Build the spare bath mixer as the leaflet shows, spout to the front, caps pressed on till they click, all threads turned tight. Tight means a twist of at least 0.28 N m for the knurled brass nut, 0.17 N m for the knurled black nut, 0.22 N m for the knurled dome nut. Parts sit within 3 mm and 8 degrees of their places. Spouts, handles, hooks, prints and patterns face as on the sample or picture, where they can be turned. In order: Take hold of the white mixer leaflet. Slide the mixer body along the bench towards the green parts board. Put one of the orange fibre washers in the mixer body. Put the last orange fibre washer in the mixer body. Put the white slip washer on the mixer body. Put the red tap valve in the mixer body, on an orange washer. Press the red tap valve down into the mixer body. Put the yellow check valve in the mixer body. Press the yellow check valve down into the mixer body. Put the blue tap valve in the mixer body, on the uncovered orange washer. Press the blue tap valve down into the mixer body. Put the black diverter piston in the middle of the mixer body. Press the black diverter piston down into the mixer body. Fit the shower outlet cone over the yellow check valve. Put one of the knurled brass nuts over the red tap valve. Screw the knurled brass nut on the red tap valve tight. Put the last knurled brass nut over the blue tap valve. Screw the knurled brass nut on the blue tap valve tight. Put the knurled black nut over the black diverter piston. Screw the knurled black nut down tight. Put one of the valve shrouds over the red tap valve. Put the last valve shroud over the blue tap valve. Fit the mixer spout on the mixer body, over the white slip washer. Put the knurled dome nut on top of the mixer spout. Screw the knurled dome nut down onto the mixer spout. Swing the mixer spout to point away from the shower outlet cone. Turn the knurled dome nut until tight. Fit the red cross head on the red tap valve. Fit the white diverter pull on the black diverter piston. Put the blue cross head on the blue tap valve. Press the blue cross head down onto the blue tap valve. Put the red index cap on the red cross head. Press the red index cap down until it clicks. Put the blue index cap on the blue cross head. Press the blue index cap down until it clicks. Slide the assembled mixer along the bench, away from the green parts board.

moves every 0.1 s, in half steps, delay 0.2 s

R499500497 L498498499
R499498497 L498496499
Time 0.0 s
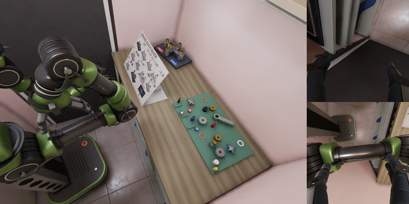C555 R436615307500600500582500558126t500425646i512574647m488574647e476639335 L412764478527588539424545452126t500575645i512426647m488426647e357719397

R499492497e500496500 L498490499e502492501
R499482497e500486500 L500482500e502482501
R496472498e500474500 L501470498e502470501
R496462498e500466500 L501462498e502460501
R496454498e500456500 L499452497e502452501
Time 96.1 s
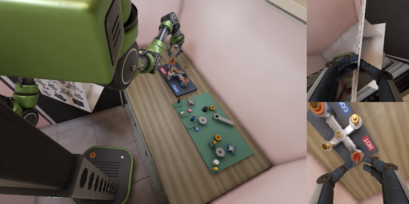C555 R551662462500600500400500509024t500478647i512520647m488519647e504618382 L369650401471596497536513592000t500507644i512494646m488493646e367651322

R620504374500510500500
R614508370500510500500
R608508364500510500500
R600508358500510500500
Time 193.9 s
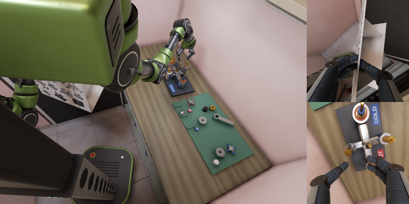C555 R566662454500600501401500487043t500469646i512529647m488530647e509622375 L369650401471596497536513592000t500507644i512494646m488493646e367651322

R592524389498544499500
R588532388500544500500
R583538385500544500500
R579542384500544500500
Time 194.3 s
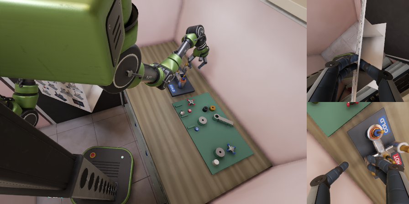C555 R585664434500600500401500516043t500469646i512529647m488530647e517624367 L369650401471596497536513592000t500507644i512494646m488493646e367651322

R574546381498544499500
R568548379498544499500
R563550378498544499500
R557552376498544499500
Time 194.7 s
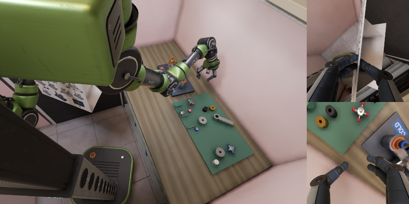C555 R597671418500600501407500537043t500469646i512529647m488530647e521626362 L369650401471596497536513592000t500507644i512494646m488493646e367651322

R553556375500544500500
R547556376500544500500
R540552390500538500500
R531546409498532499500
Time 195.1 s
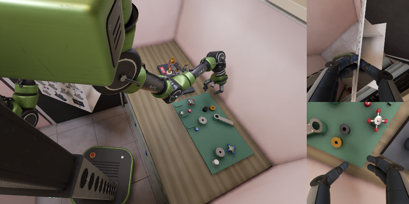C555 R607680398500600500420500560043t500469646i512529647m488530647e525628354 L369650401471596497536513592000t500507644i512494646m488493646e367651322

R519538440498520499500
R507530466
R501518486501504498500
hold
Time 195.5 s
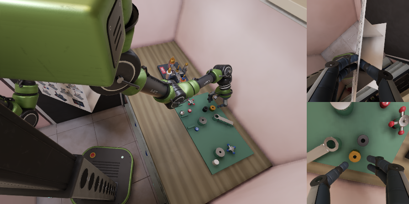C555 R613688382500600500433500574043t500469646i512529647m488530647e529628348 L369650401471596498536513592000t500507644i512494646m488493646e367651322

hold
R498498499500500500500
hold
R498498499
